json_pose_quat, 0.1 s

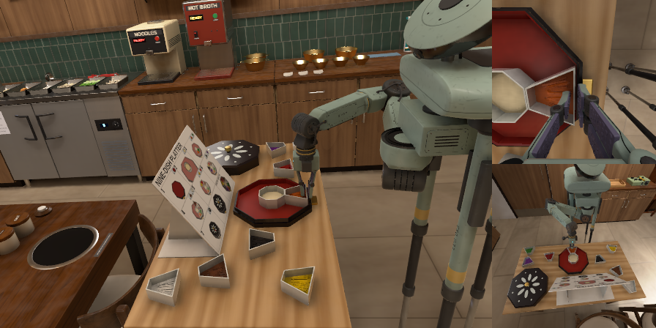R 490 -162 50, 1 0 -100, -100 -1 -1, 12. Base. Camera 528 910 731, 13 -88 -46, -99 -10 -10
{"arm": {"position": [0.490, -0.162, 0.050], "rotation": [0.004, -0.711, 0.703, -0.005], "gripper": 0.012}, "base": [0.000, 0.000, 0.000]}

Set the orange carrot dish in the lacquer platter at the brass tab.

{"arm": {"rotation": [0.003, -0.711, 0.703, -0.005], "gripper": 0.014}}
